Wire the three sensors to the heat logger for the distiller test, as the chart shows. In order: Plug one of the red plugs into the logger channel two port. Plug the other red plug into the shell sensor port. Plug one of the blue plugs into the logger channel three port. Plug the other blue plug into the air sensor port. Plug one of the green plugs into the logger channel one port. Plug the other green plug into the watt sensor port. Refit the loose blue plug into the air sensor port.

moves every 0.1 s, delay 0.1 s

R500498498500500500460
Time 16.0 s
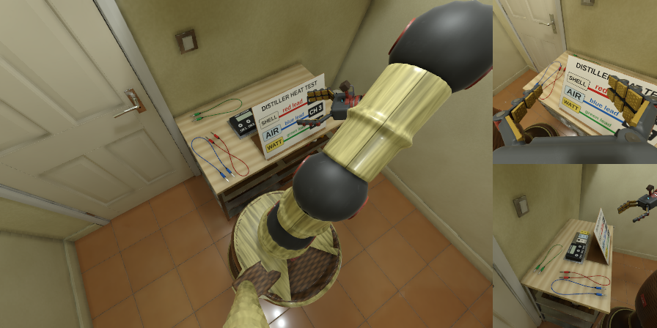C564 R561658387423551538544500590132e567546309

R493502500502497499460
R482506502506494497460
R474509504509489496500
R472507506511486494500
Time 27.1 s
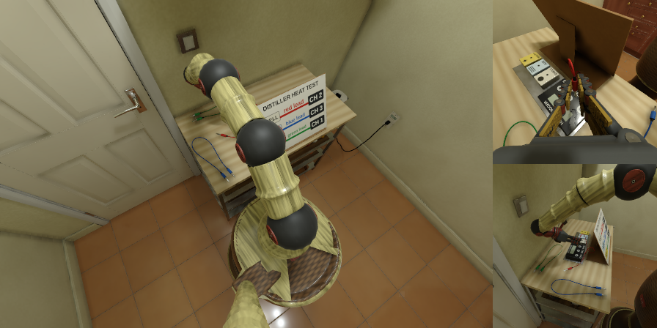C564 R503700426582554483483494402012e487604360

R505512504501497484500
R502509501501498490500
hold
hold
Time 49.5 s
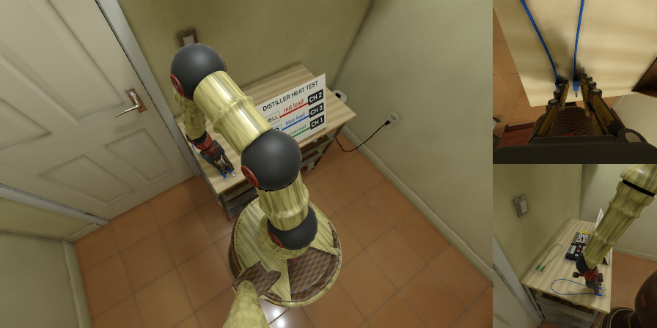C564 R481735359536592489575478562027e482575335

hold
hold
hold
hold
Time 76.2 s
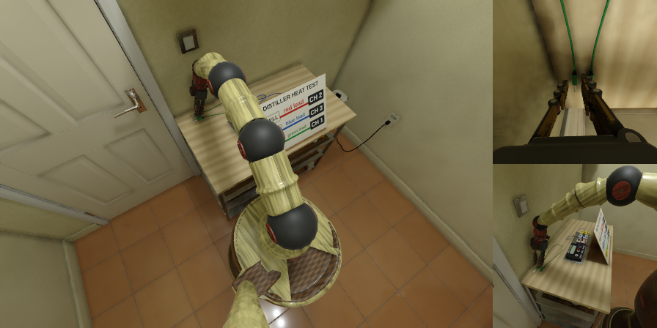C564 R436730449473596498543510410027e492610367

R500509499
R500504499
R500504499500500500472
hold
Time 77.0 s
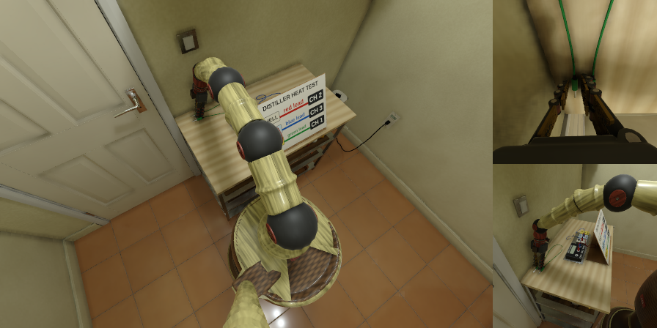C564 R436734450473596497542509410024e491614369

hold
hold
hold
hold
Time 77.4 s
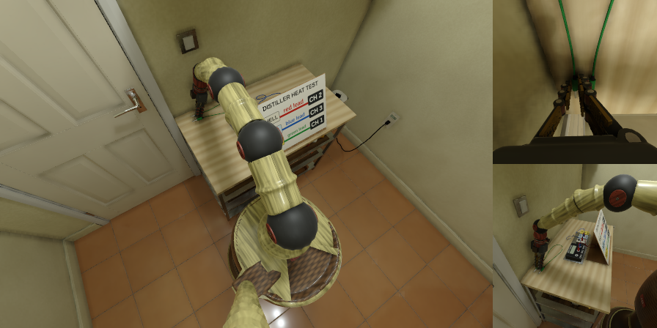C564 R435735450473596498542510410013e491614368

hold
hold
R500490498502501499500
R501477497504501497500
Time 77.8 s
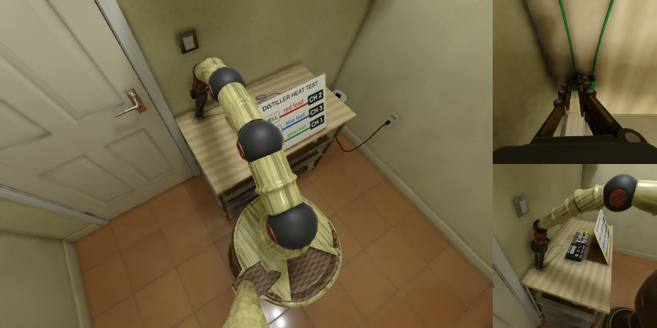C564 R435735450473596498542510410012e491614368

R506464492505502492500
R512460486504502486500
R517462482502502481500
R522465483501502479500
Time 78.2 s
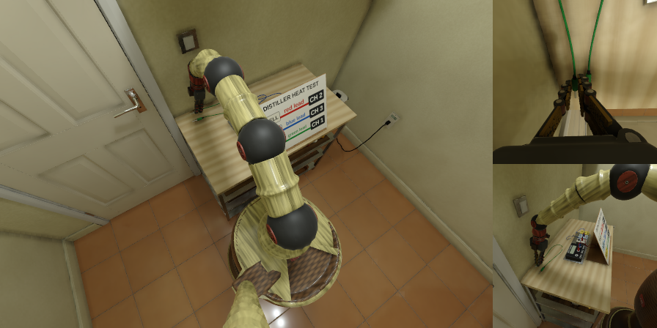C564 R438724446482598504541511409012e490601362

R526470485500503479500
R529474487500503479500
R531479486501504479500
R532482486501504478500
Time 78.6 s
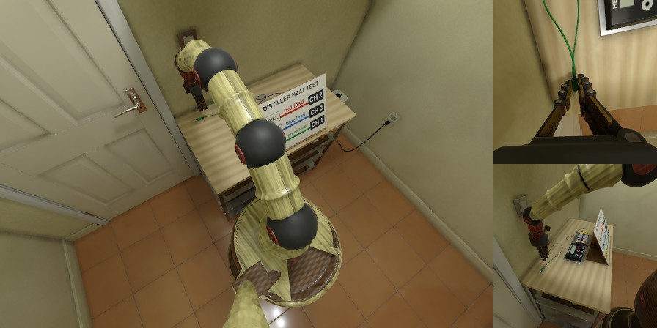C564 R448713441509599505539501408012e487592357

R532484485502504479500
R532485486502504479500
R532486486503504479500
R532487487504504479500
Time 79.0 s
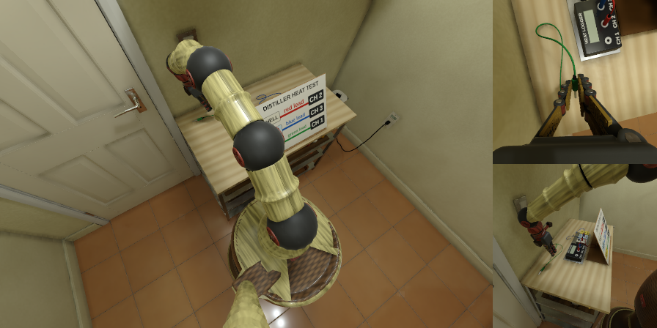C564 R460707435536593506534493406012e483589353

R531488487504503479500
R531489487505503479500
R530490486505503479500
R529490487506503479500
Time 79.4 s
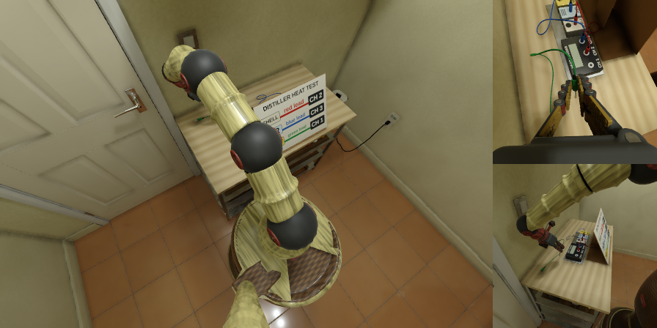C564 R470703431557582508528489405012e480590351

R529490488506503480500
R529492488506502480500
R528493488507501480500
R527495488508501480500
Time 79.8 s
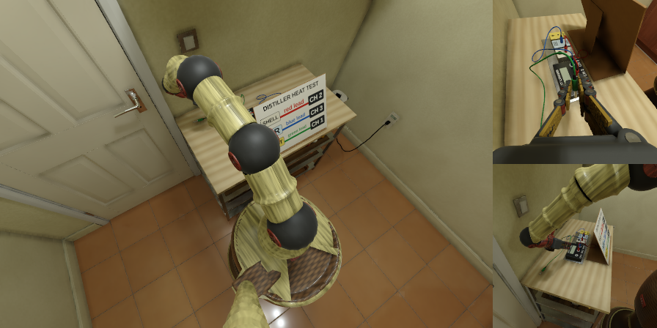C564 R483700425579560511521490403012e477593350

R525499489508500480500
R522505489508499481500
R514511492508498484500
R508515495507498489500
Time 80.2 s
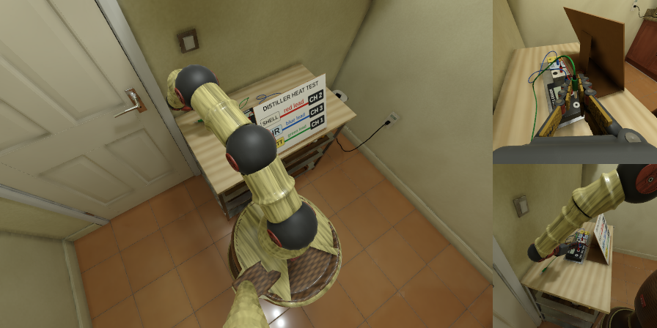C564 R491699422591540515519494402012e474600351

R503511498505498494500
R502504499
hold
hold
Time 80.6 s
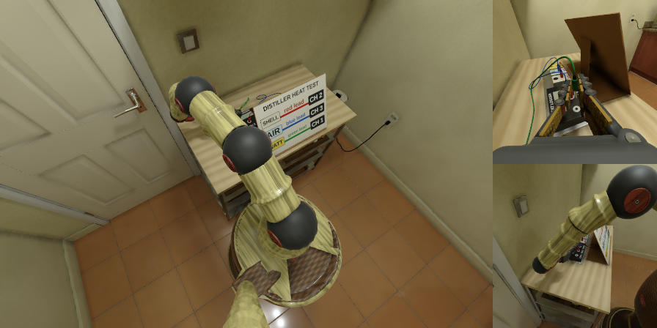C564 R494704420595525520521500402012e472607351

hold
hold
hold
R503499500
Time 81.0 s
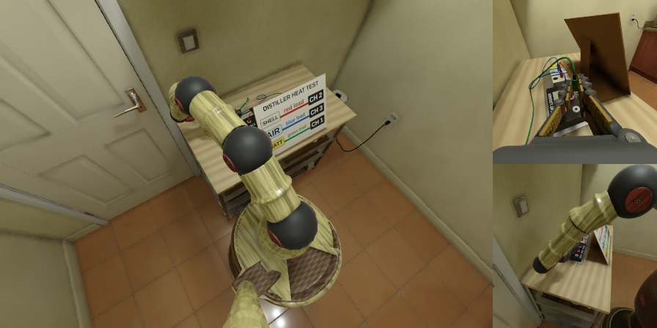C564 R494704420595526520521500402012e472607351

hold
hold
R501498500
hold
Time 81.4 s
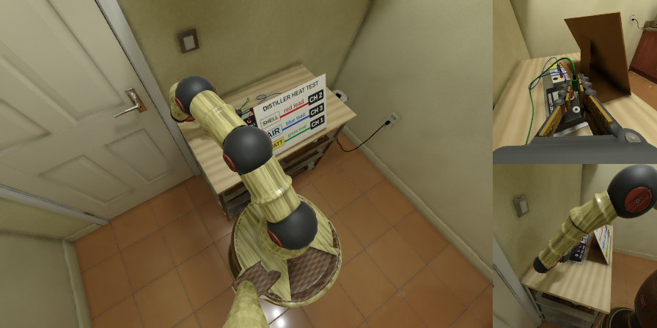C564 R494704420595526520521500402012e472607351

hold
R498511499501500499500
R496522498502500499500
R496528498502500499500
R499522500
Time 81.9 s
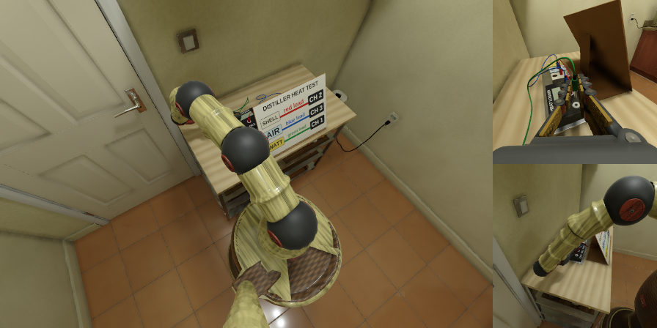C564 R493710420595524520521501402012e470612352

R504516500
R508510500
R507506501
R505505501500500502500
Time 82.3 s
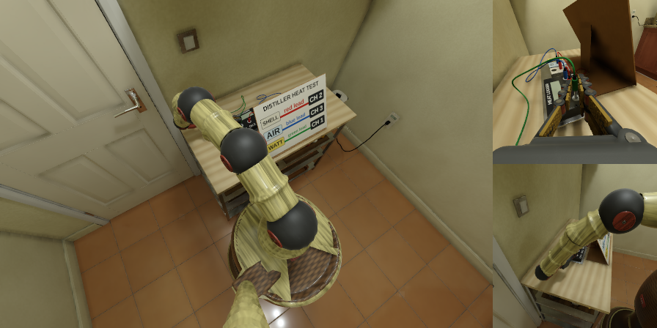C564 R494717420595524521521502402012e470619353

R502503500498500508500
R501502500497500516500
R501498501496500520500
R501496500495500522500
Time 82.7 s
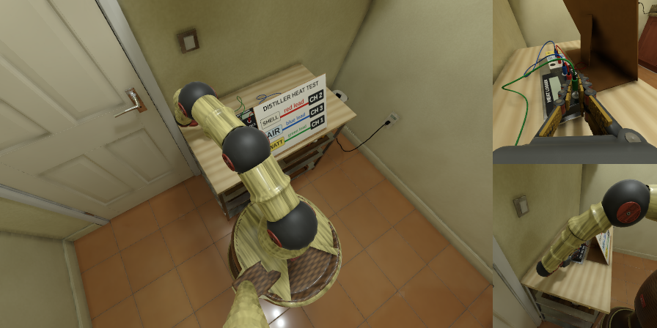C564 R495718420591536520521502402012e472614353

R500495500495500522500
R500495500495500522500
R501495500495501521500
R502495500496501521500
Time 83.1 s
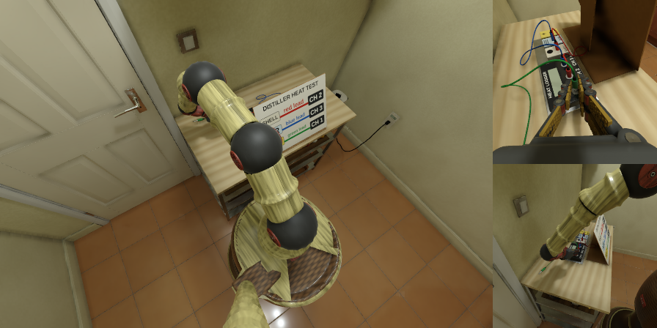C564 R495717421577562517520501402012e479597352

R502496500496500521500
R502496500496500521500
R502496500495500521500
R502497500496500520500
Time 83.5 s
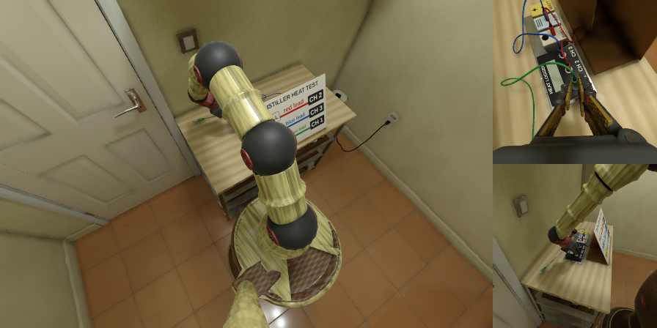C564 R495716421556582512519501402012e490584350

R502503500497500513500
R501510500
R500515499
R501519499
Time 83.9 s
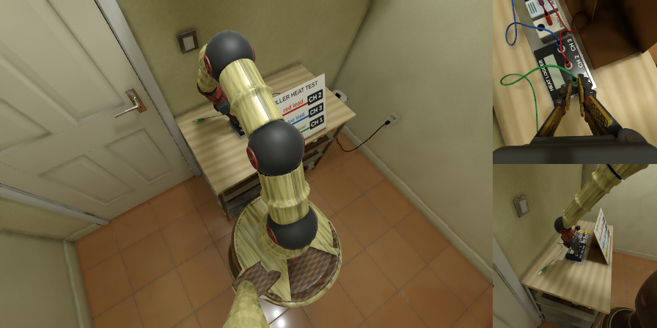C564 R495716422543590509519501402012e496578351

R503516500
R503515500
R504517500
R503515500
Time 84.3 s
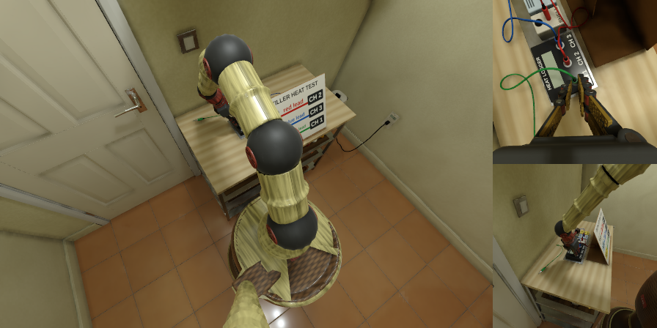C564 R495721422543590510519501402012e495581353

R503512500
hold
hold
R504505500
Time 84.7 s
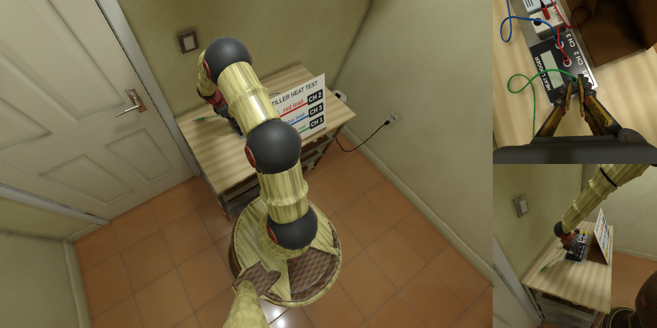C564 R494721423544589509519501402012e495582354

R504498500
R504497500
hold
R503497500
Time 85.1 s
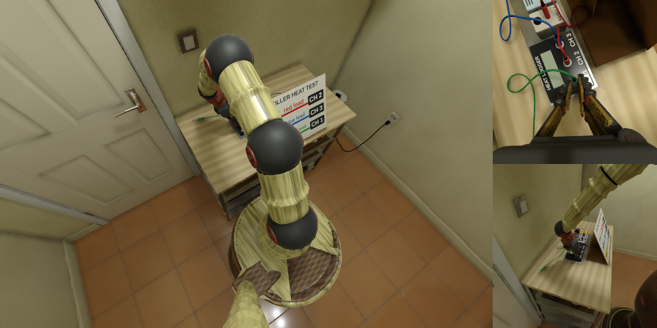C564 R495721421543590509519500402012e496581351

hold
hold
R503497500501500500515
hold
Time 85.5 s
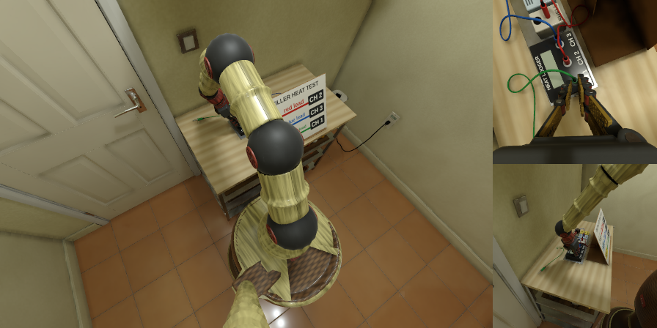C564 R495721421542590509519501402012e497580351

hold
hold
hold
R500499499
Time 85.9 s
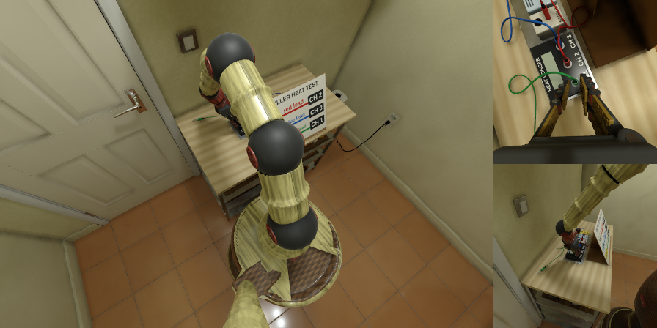C564 R496721421542590510519501402027e497580350

hold
hold
R496493498499500500500
R488483497498500502500
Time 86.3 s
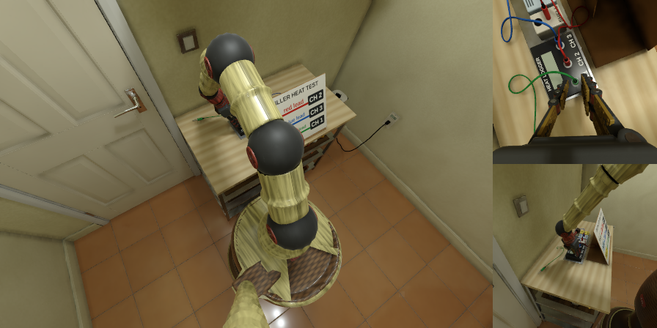C564 R496721421542590510519501402027e497580351

R478475499497499505500
R471472502495498510500
R465475507494496513500
R458477514495495516500
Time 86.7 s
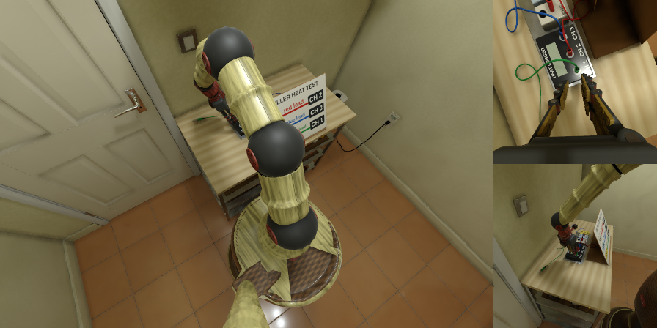C564 R486712421534594506521498402027e496575348

R452484517496495517500
R450490519497494518500
R449499519498494518500
R451506520498494518500
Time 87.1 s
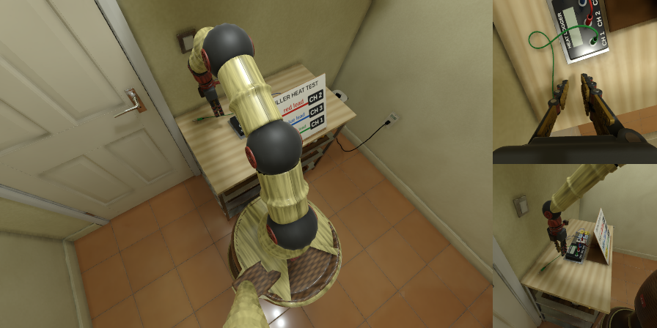C564 R470706427515599503528499404027e496574349

R453514519499494518500
R458520518499494517500
R464523515499494516500
R471523514500495515500
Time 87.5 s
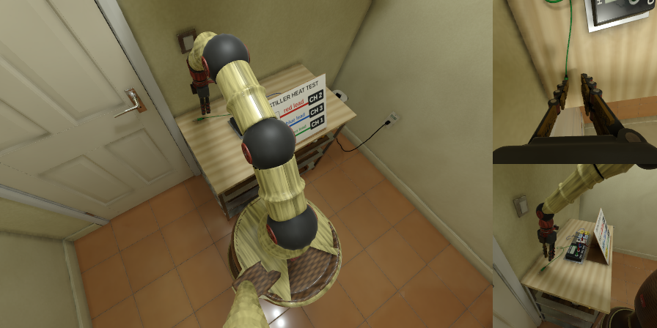C564 R451711435492600501536504407027e494583355

R480523510500495513500
R489523506499496511500
R496518503499498507500
R500510501500500504500
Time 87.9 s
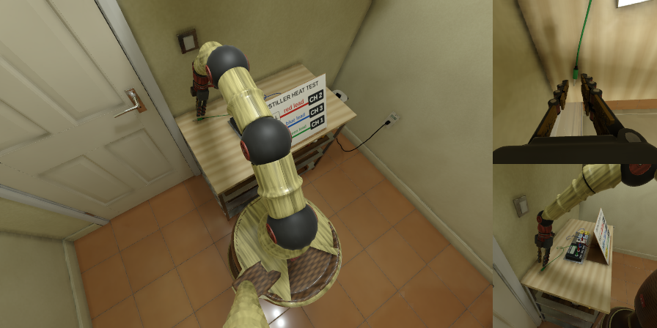C564 R441722440474597498542509409027e494594361

R500502500501500502500
R501499498
hold
hold
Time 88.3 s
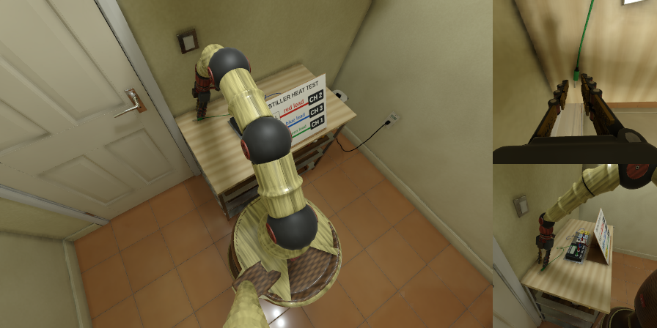C564 R441723440472596498541510410027e495596362

hold
hold
R499498498
hold
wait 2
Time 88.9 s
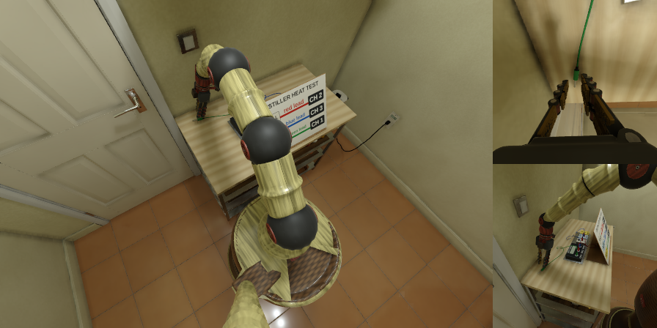C564 R441723440472596498541510410027e495596362

R500503499496506498500
R500508500493512497500
R499514500493513497500
R500516500495510498500
